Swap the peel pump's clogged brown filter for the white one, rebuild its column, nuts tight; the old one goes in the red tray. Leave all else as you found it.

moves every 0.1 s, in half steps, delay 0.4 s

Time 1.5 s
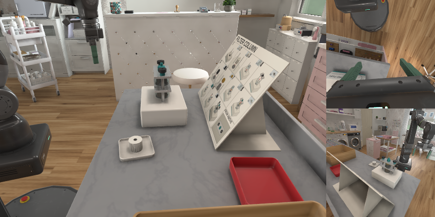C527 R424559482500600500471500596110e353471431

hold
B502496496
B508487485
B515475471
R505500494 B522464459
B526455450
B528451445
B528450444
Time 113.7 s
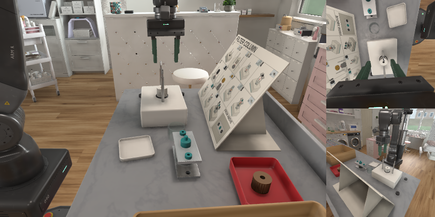C527 R500547424500600500400500493056e411477400

R507606467
R501606483
R498584494
R498556499
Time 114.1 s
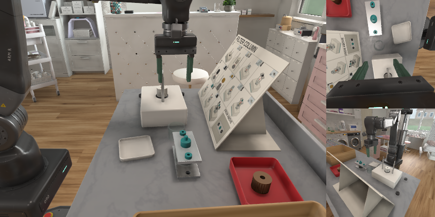C527 R505558403499600501400499493072e416478395

R498526501
R498506501
hold
hold
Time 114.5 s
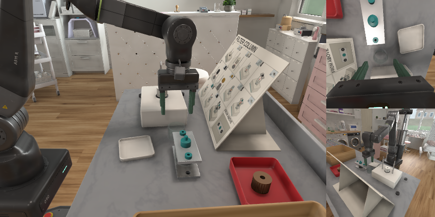C527 R507580398499600500400499493072e424481395

R498520501
R498544501
R500550500
R498544499
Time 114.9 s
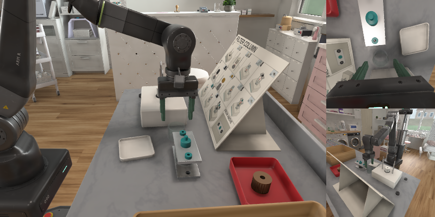C527 R507583398500600500400500493072e425481396

R498526499
hold
hold
R498498501500500500474
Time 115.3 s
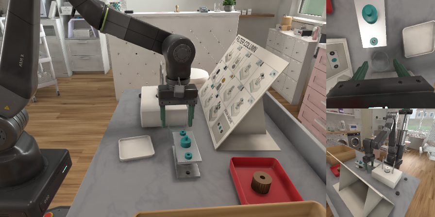C527 R507591398500600500400500493072e428483397

hold
hold
hold
hold
hold
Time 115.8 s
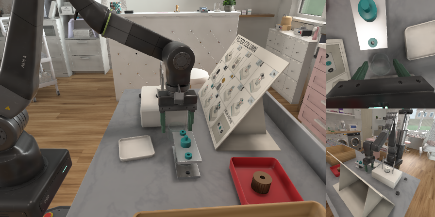C527 R507594398500600500400500493072e430484397

hold
R498498499
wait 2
R498474501
R498446501
R498414499
R498392499
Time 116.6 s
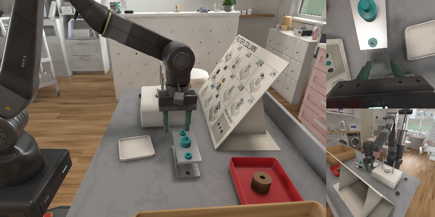C527 R507594398500600500400500493055e430484397

R498380501
R498378507500500500500
R492382523
R486390544
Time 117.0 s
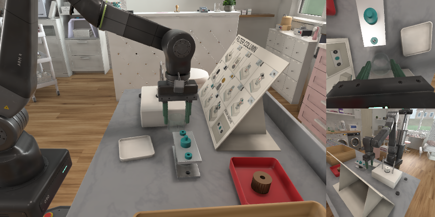C527 R507584398500600500400500493055e425481396

R479408569
R474428589
R471456605
R468478610
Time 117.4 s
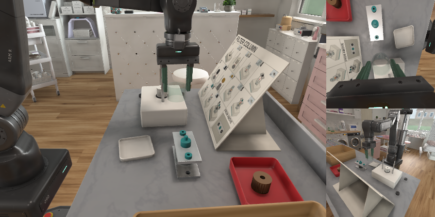C527 R506557400500600500400500493055e416478395

R470490597
R477502576
R482526553
R488552535
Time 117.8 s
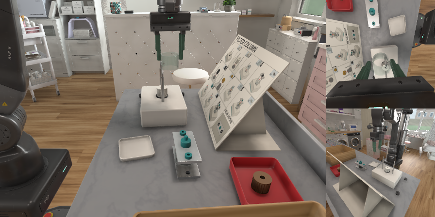C527 R501541419500600500400500493055e411476399

R493580519
R498598507
R498584501
R498558499
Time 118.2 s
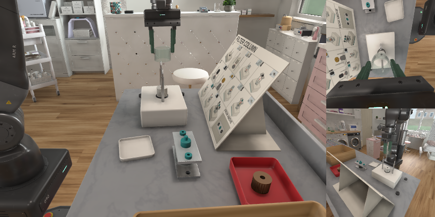C527 R496542437500600500400500493055e410477404

R498528499
hold
hold
R498514499
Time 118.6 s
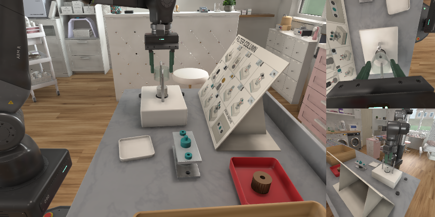C527 R495563440499600500400499493055e413478407

R499532498
R499542498
R498542499
R498532499
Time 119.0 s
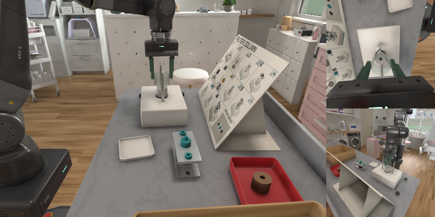C527 R495565440500600500400500493055e413479407

R498520499
R499508498
hold
hold
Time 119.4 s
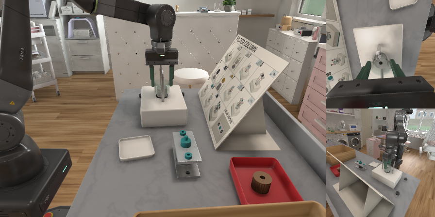C527 R495574440500600500400500493055e416480409

hold
hold
R498498499500500500517
hold
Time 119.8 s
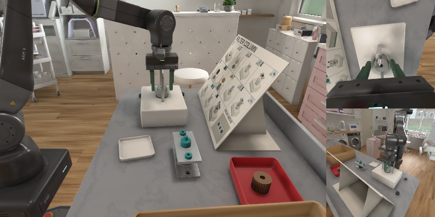C527 R495577440500600500400500493055e417480409

hold
hold
hold
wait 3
R498478499
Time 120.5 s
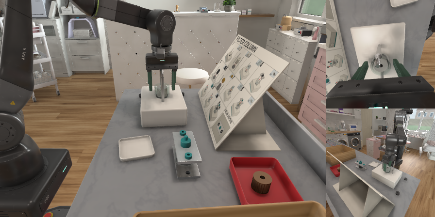C527 R495576440500600500400500493072e417480409

R498450499
R499420498
R499404496
R499406490
R502420479
R509442453
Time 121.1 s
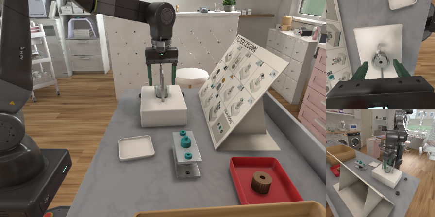C527 R495566440500600500400500493072e414479407

R516460426
R519484404
R522504393
R524520391
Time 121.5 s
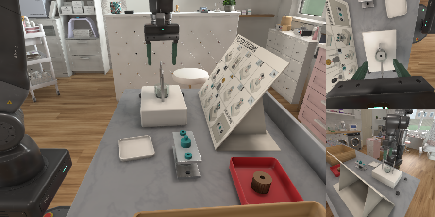C527 R496550437500600500400500493072e411477405

R522534391
R521548396
R520554400
R519560404
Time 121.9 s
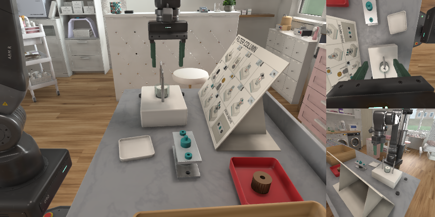C527 R501548415500600501400500493072e411476399

R520562406
R519562409
R517558416
R512546436
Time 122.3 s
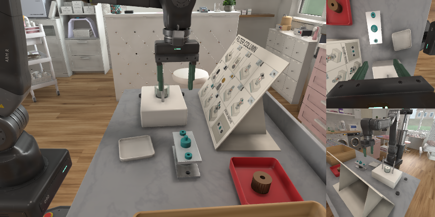C527 R506559392499600501400499493072e416477393

R508530456
R502512479
hold
hold
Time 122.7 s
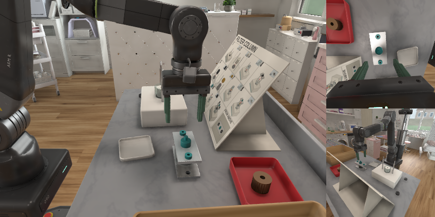C527 R510573373499600501400499493072e424481387

hold
hold
hold
R499500502
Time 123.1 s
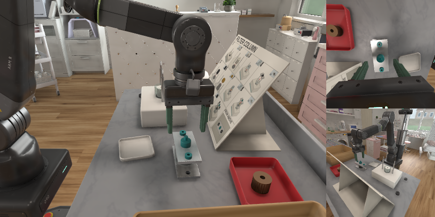C527 R511575369500600500400500493072e427482385

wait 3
R498518501
R498540499
R498556499
R498562501
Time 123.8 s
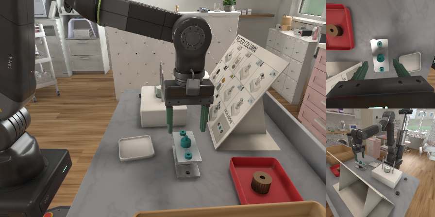C527 R511576369500600500400500493072e427482386

R498564501
R498562501
R496554499
R498542501
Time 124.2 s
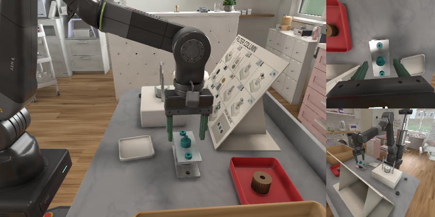C527 R511583369500600500400500493072e430484386

R498524501
hold
hold
R498496501499500498460
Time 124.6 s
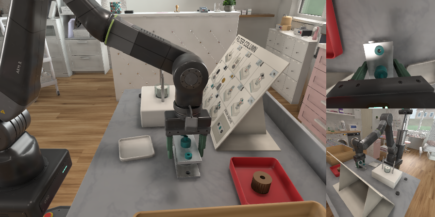C527 R511597369500600500400500493072e436487386

R498498501499500498460
R498498501500500500460
hold
R499500498500500500460
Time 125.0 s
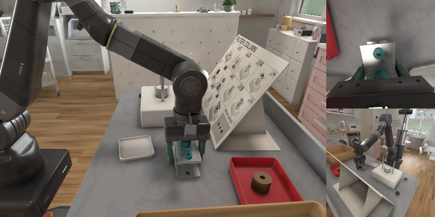C527 R511601369500600500400500493072e438488386

R498500499500500500490
R498500499500500500490
R498500501500500500490
hold
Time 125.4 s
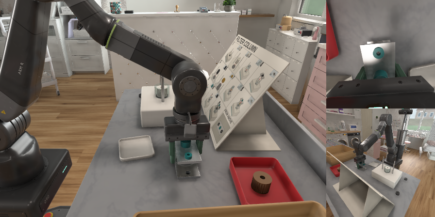C527 R511600370500600500400500493058e437488386

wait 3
R498476501
R497450505
R495422518
R492404529
R489402541
R486408552
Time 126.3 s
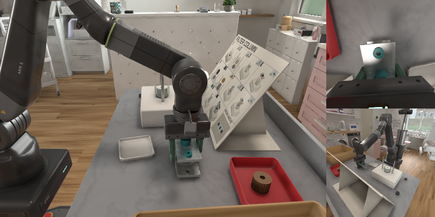C527 R511597370500600500400500493058e437487386

R487414560
R484418565
R483424570
R482426572
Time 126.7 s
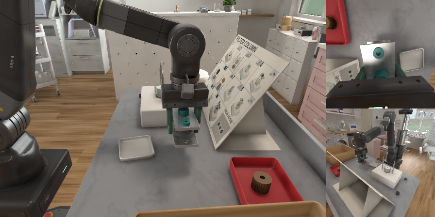C527 R509578377500600500400500493058e427482388

R483430576
R482434579
R479442583
R478448588
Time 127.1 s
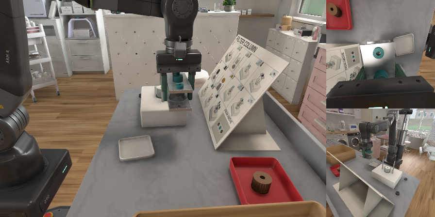C527 R506561392500600500400500493058e418478392

R479458592
R478468594
R477482597
R476494595
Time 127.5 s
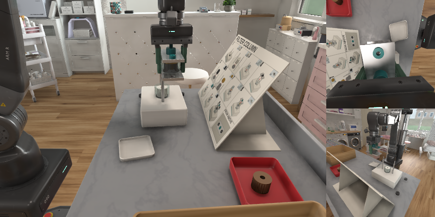C527 R502548410500600500400500493058e412476396

R481510577
R486524552
R493534525
R497534505
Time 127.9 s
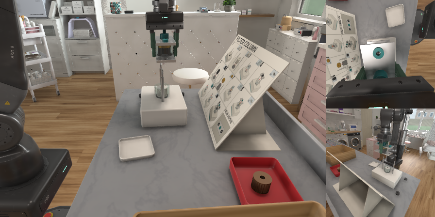C527 R497542431500600499400500493058e410476402

R497520497
R497504497
hold
hold
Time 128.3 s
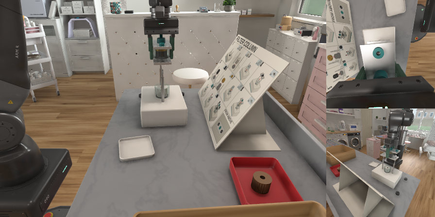C527 R495549441500600500400500493058e411477406

hold
hold
R497496497
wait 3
R499498496
R499502496
R498506499
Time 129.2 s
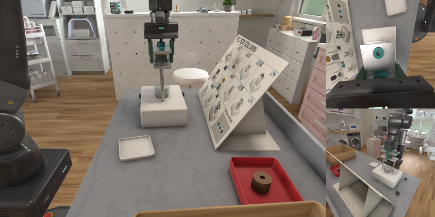C527 R495551441500600500400500493058e411477406

R498508499
R498508499
R498506499
R498506499
R498506499
